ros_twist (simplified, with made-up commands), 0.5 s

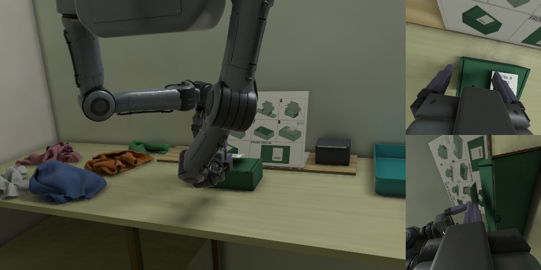R 328 -35 112, 100 2 -7, -7 0 -100, 0. L 418 55 128, 26 0 -97, 0 -100 0, 94. Base. Camera -816 -460 525, 88 39 -26, 39 -92 -8

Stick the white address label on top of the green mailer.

right_twist: {linear: {x: 0.001, y: 0.001, z: -0.012}, angular: {x: 0.01, y: 0.03, z: 0.00}}
right_gripper: {position: 0.000}
left_twist: {linear: {x: -0.001, y: -0.013, z: 0.000}, angular: {x: 0.01, y: 0.01, z: 0.00}}
left_gripper: {position: 0.094}
cmd_vel: {linear: {x: 0.000, y: 0.000}, angular: {z: 0.000}}
